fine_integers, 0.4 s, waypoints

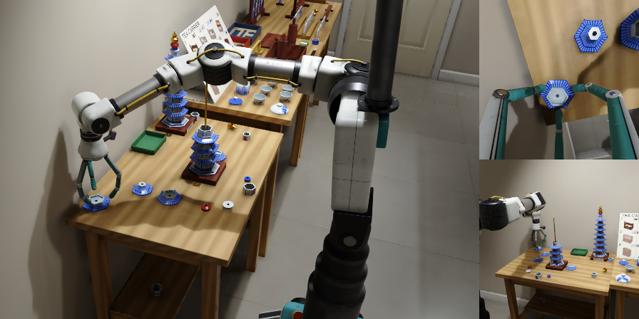R 748 -23 37, 1 1 -100, -71 71 0, 63, tips 0 -38 199, 33 19 199, -33 19 199. Base. Camera 91 1029 979, 18 -81 -55, -97 -25 6
74791,-2311,3707,-12011,28927,64,6320,0,-3824,19933,3286,1890,19936,-3279,1890,19938,0,0,0

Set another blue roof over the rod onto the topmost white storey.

74770,-2325,2324,-12023,28935,92,6230,0,-3685,19934,3274,1924,19942,-3261,1854,19942,6,7,1
